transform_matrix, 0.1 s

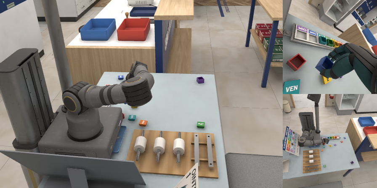R 169 293 926, 0 0 -100, -76 65 0, 29, tips 13 18 104, 18 59 105, 3 60 105. Base. Camera 467 -909 1682, -15 84 -51, 99 15 -5
matrix: -0.648 -0.761 0.004 0.169 -0.761 0.648 0.001 0.293 -0.003 -0.002 -1.000 0.926; gripper: 0.029; thumb: 0.013 0.018 0.104; index: 0.018 0.059 0.105; middle: 0.003 0.060 0.105
base: 0.000 0.000 0.000

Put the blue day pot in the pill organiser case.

matrix: -0.349 -0.937 -0.005 0.105 -0.937 0.349 0.005 0.291 -0.003 0.006 -1.000 0.926; gripper: 0.014; thumb: 0.014 0.034 0.101; index: 0.018 0.049 0.102; middle: 0.003 0.053 0.103
